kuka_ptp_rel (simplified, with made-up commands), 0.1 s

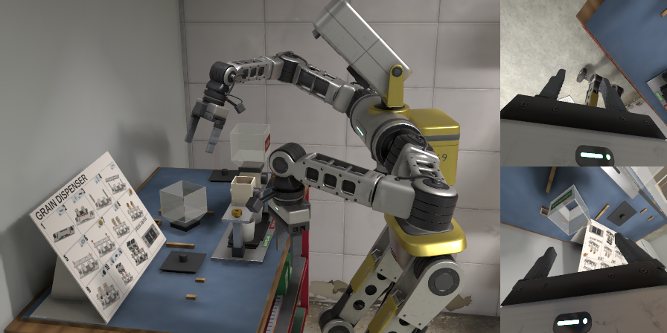R joints 113 46 -100 95 -81 71 19, 535 -173 1051, 37 22 -90, -51 86 0, 110. L joints 112 84 -100 118 -83 99 -128, 345 369 977, 1 0 -100, 29 -96 0, 66. Torso joints 369. Base. Camera 482 1583 1628, -5 -94 -35, -100 6 -3

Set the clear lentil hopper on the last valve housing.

R: PTP_REL {A1 -2.75, A2 -1.46, A3 0.06, A4 -4.08, A5 1.09, A6 -0.50, A7 -6.58}
L: PTP_REL {A1 0.01, A2 0.02, A3 0.01, A4 0.07, A5 -0.01, A6 0.00, A7 0.04}
